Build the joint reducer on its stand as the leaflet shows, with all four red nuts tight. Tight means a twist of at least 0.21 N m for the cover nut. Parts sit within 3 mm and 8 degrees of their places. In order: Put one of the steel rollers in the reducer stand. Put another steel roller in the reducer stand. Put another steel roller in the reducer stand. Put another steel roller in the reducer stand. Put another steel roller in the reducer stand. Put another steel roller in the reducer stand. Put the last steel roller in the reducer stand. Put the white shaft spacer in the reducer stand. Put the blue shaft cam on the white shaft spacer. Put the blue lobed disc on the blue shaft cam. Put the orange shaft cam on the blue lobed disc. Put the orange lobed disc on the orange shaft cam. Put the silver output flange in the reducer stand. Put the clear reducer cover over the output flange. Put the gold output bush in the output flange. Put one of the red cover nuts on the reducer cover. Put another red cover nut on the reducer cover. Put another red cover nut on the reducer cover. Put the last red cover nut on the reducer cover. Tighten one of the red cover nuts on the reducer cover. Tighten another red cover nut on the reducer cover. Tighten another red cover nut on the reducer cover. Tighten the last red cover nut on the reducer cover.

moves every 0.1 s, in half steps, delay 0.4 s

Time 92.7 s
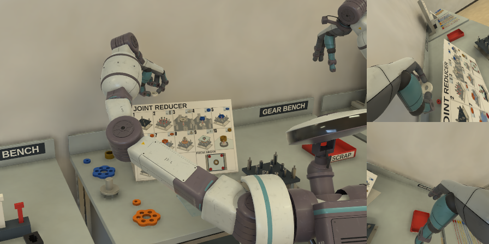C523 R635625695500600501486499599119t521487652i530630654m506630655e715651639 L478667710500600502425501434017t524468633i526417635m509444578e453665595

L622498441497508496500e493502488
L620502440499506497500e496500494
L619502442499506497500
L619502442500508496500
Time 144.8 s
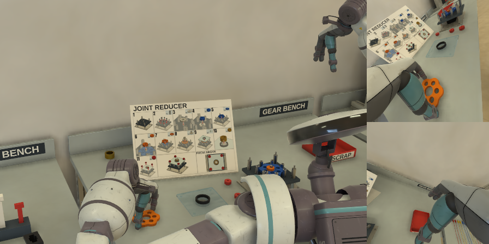C523 R635625695500600501486499599119t521487652i530630654m506630655e715651639 L472735599500600501462501407064t521502653i520388654m509446592e448697464

L526412537500482500500i500508500m500500496e468488553
L546414567500476500500t500492501i500507501m500500496e451470592
L568434593500472500500t501493501m500500496e440468624
L581454608500468500500i501507501e440464651
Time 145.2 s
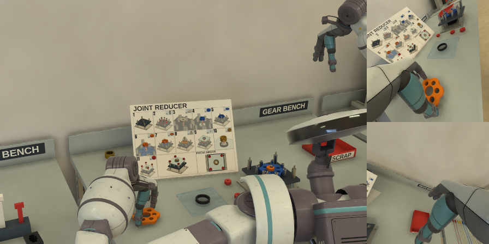C523 R635625695501600501486499599119t521487652i530630654m506630655e715651639 L472729599501600501465501406061t521500653i521390654m509446588e447697467

L589474610500466500500i501506500m500499498e446466667
L592484604502464501500t500494501
L593486596502464501500m500499500
L596490586502464501500
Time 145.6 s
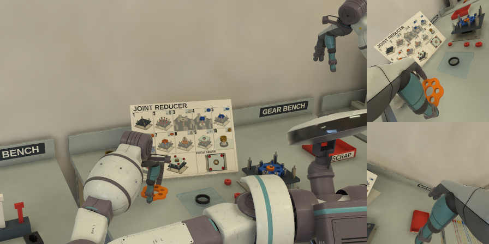C523 R635625695501600501486499599119t521487652i530630654m506630655e715651639 L482713614501600501482501402062t521500653i521390655m509446583e436691490

L597490576502464501500m500500501
L599490566501464503500
Re500500500 L603488559501464503500m500500501e535456686
L609488551499462502500e552428676
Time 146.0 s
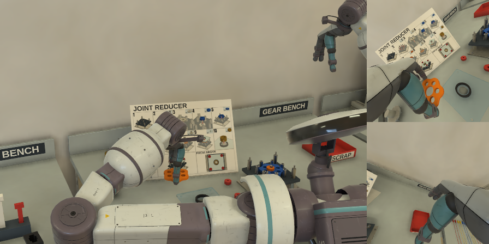C523 R635625695501600501486499599119t521487652i530630654m506630655e715650639 L501709634501600501508501400063t522500653i521390655m509445582e430684528

L613488541501462503500e567412666
L618488531501464503500e586414662
L624488524499466502500e600408651
L626486519499466502500e614410642
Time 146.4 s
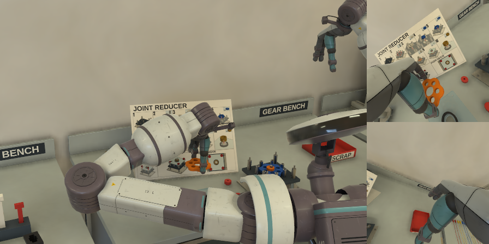C523 R635625695501600501486499599119t521487652i530630654m506630655e715650639 L521706648500600502533502406062t522500653i521390654m509445583e436675565

L628488511499468502500e629424633
L634492503499470502500e636436624
L640496499500472500500e650422604
L629510496500474500500e644422579
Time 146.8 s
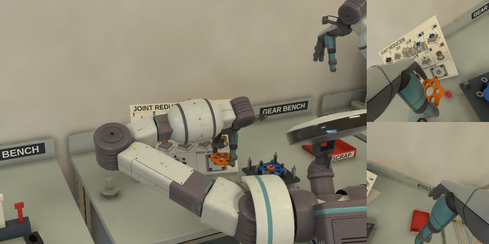C523 R635625695501600501486499599119t521487652i530630654m506630655e715650639 L545704654499600502556502418063t522500653i521390654m509445583e456657596

L605526495500480500500e624430551
L566536496500488500500e582462533
L530536499500494500500e540490519
L504528500
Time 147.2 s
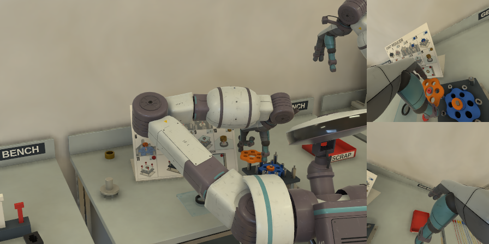C523 R635625695501600501486500599119t521487652i530630654m506630655e715651639 L573703655499600502573502432063t522500653i521390654m509445583e485642618

L497514501
L500504500
L501502498
hold
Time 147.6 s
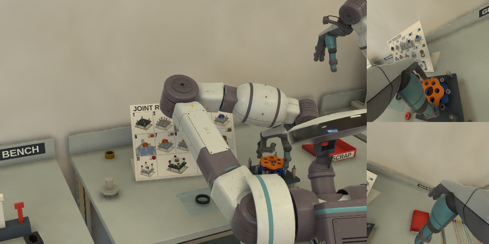C523 R635625695500600501486499599119t521487652i530630654m506630655e715651639 L585710654497600502579503438063t522500653i521390654m509445583e497637623

hold
hold
L497500505497502496500
L496500509495504496500
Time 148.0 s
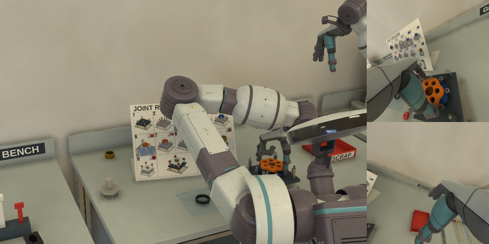C523 R635625695500600501486499599119t521487652i530630654m506630655e715651639 L585711654498600502578503438063t522500653i521390654m509445583e497638623

hold
L497502501
L500504500
L500506500
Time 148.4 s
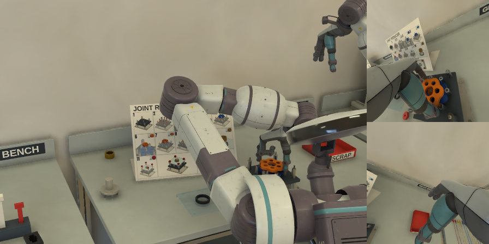C523 R635625695500600501486499599119t521487652i530630654m506630655e715651639 L585711655499600501578501437063t522500653i521390654m509445583e495639623

L500506500
L500506500
L500506500
L500506500
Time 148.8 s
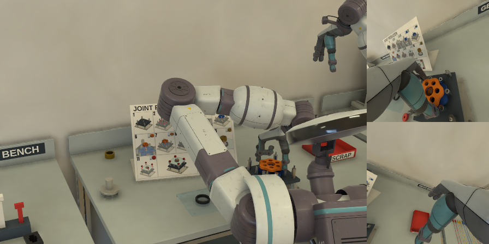C523 R635625695500600501486499599119t521487652i530630654m506630655e715651639 L584712655500600500577500437062t522500653i521390654m509445583e495639623

L500504500
hold
L500502500
hold
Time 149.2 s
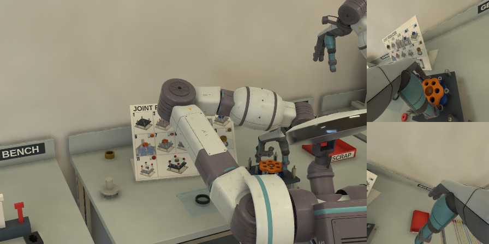C523 R635625695501600501486499599119t521487652i530630654m506630655e715651639 L584713655500600500577500437062t522500653i521390654m509445583e495640623

hold
hold
L500504500t500491500i500509500
L500508500500498500500t500492500i500508500m500500499
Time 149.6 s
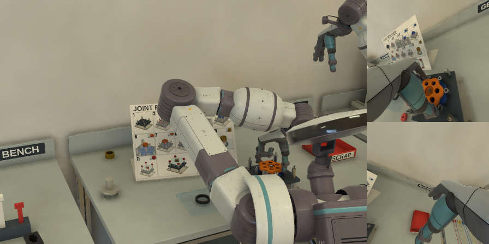C523 R635625695501600501486499599119t521487652i530630654m506630655e715651639 L584714655500600500577500437062t521500653i521390654m509445583e495640623

Lt500498500i500503500
L500502500500498500500t500501500i500499500m500500501
Lm500500501
L500498500t501501500i500499500
L500496500i500498500
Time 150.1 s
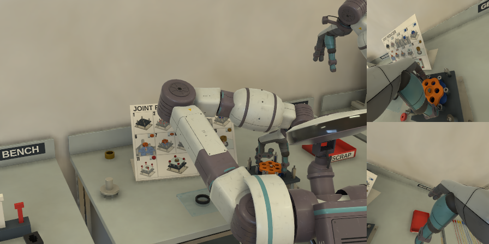C523 R635625695501600501486499599119t521487652i530630654m506630655e715651639 L584715655500600500578500437062t521500653i521390654m509445583e495641624

L500490500t501504500i500497500
L496474500t501508500i500492500m500500503
L487460498500502500500t501499501i501502501m500501510
L459456493500504500500t500490500i500510500e458480462
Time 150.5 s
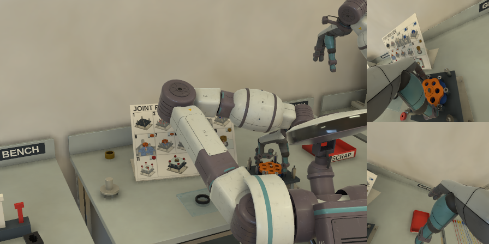C523 R635625695501600501486499599119t521487652i530630654m506630655e715651639 L584714655500600500578500437064t520501653i521388654m509445583e495641624

L427462489500506500500t500488500i500512500
L396474485500508500500t500490500i500509496
L377488483500510500500t500492500i501508490e380526413
L371500482500512500500t500492497i502509486e377536400
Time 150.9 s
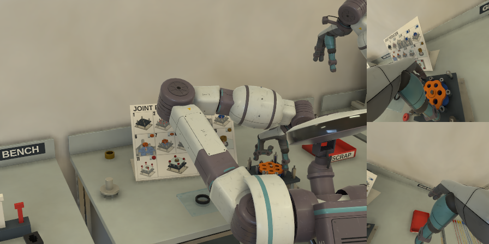C523 R636625695500600501486499599119t521487652i530630654m506630655e715651639 L581708655500600500577500436064t522502654i521389655m509446592e491638620

L371504482501514503500t501490490i503509485e381542391
L372506480501514503500t502490485i502504492e386552382
L372504480502514501500t502491483i501503495e394556371
L371504482500516500500t501495490i501502499e400576367
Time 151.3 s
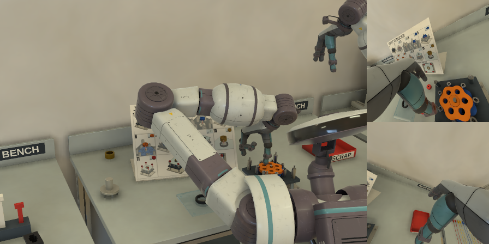C523 R635625695500600501486499599119t521487652i530630654m506630655e715651639 L561704652500600500573500432047t522491653i522401647m509446593e467642602

L369504481502516501500t500496495i500502499e412594366
L369506481502516501500t499501502e426600364
L369506481502516501500t500499501i500503499m500500498e443592361
L370506479500516500500t500500499i500501500m500499500
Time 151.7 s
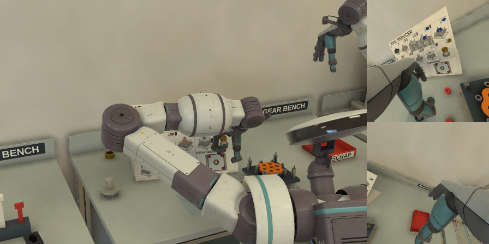C523 R635625695500600501486499599119t521487652i530630654m506630655e715651639 L534705648499600501566501424030t524477636i525409635m509446593e445655576

L370506479502516501500t500499498
L372506480502516501500t500498499i500501500m500499500
L371506482502516501500t500500499i500499500m500501500
L369506481502516501500t500500499i500499500m500501500
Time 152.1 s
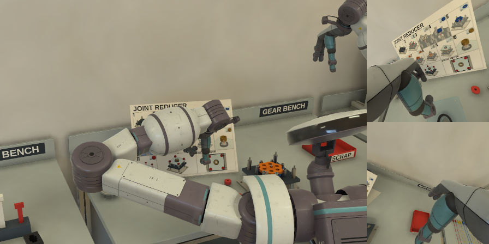C523 R635625695500600501486499599119t521487652i530630654m506630655e715651639 L504706644499600501555501416027t524476635i525411635m509446592e432674547

L370506479502516501500t500499499
L373504478502514501500t500498500
Re500500500 L372506480502514501500e512536426
L371506482502512501500e511534436
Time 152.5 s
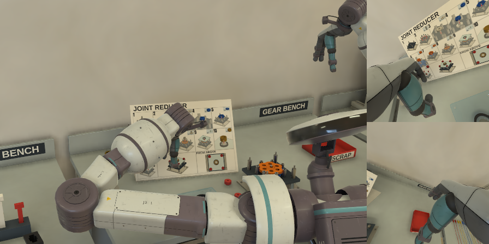C523 R635625695500600501486499599119t521487652i530630654m506630655e715651639 L477708640499600501544501410027t524475633i525411635m509446593e430685521

L373510483502512501500
L384520482502510501500
L401528483502508501500
L435536488
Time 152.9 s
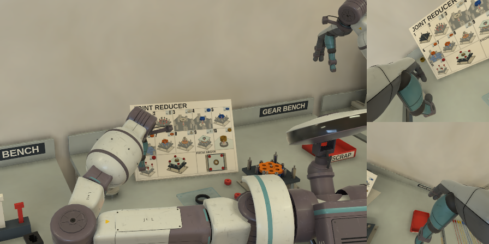C523 R635625695500600501486499599119t521487652i530630654m506630655e715651639 L454708636499600502536502407025t524473633i525410635m509446593e432692505

L467540495
L487530498
hold
hold
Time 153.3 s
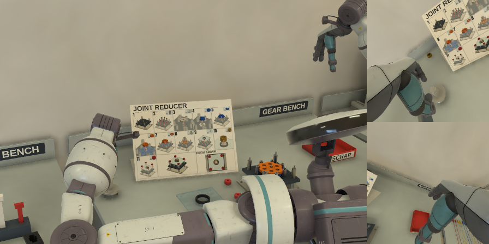C523 R635625695500600501486499599119t521487652i530630654m506630655e715651639 L431714633500600502529502404025t524473633i525410635m509446593e434695497

hold
hold
L513508511
L524520520
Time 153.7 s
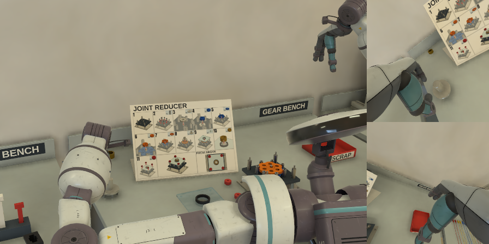C523 R635625695500600501486499599119t521487652i530630654m506630655e715651639 L429718633499600502529503404025t524473633i525410635m509446593e434695496

L528534525
L524542520t500498500i500502500
L514540511t500495500i500505500
L505532503
L502516501i500505500
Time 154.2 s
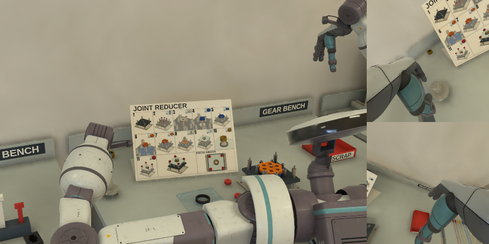C523 R635625695501600501486499599119t521487652i530630654m506630655e715651639 L432720635499600502529503404025t524473633i525410635m509446593e434694498

Lt500498500i500505500
L500500500i500505500
Lt500498500i500505500
Lt500497500i500500501
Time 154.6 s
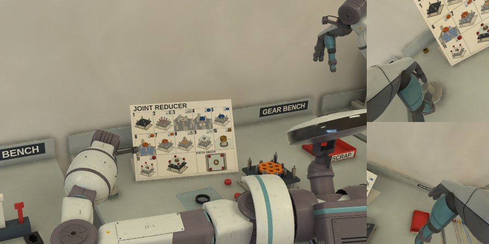C523 R635625695501600501486499599119t521487652i530630654m506630655e715651639 L434728637499600502529502404018t524469633i525415635m509446593e434694498

Lt500496500i500499500
Lt500499499i500503499
Lt501495498i502508497m500500497
L500498500t501490496i502513495m500501496
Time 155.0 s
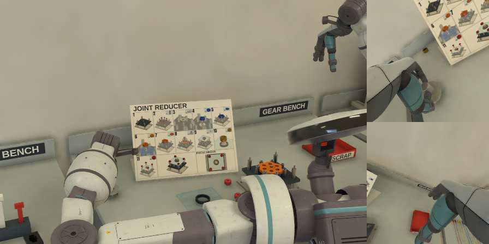C523 R635625695500600501486499599119t521487652i530630654m506630655e715651639 L435728637499600503529503404013t524467633i526420635m509446593e434694498

L500484500t501488495i502513494m500500496
L502462501500502500500t501486495i502513494m500500496
L508438502500508500500m500500496
L519420502500514500500m500500496
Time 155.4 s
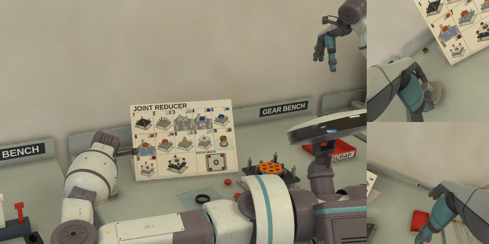C523 R635625695501600501486499599119t521487652i530630654m506630655e715651639 L434728637499600502529503404010t524465633i527422635m509446590e434694498

L546412507500520500500t502487495m500500496
L577416511500526500500
L604438515498530499500m500500496
L621460516498532499500
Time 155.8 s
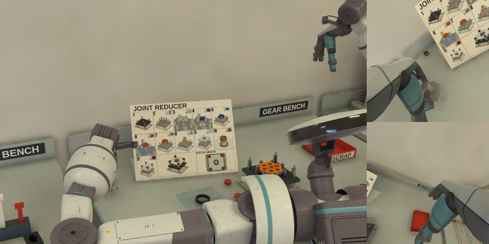C523 R635625695501600501486499599119t521487652i530630654m506630655e715651639 L437715638499600503522503403010t524464633i526422635m509446584e433693500

L627480517498536499500
L629488518501538498500m500498498
L632490517501540498500
L632490517499542497500
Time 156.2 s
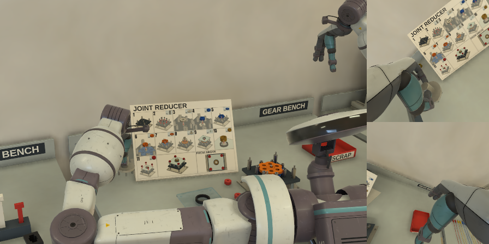C523 R635625695501600501486499599119t521487652i530630654m506630655e715651639 L455704640499600503504503400010t524464633i526422635m509446580e431689508

L632490517499542497500
Re501500498 L631490519499542497500e499472575
L631490519499544497500
L636488517501546498500
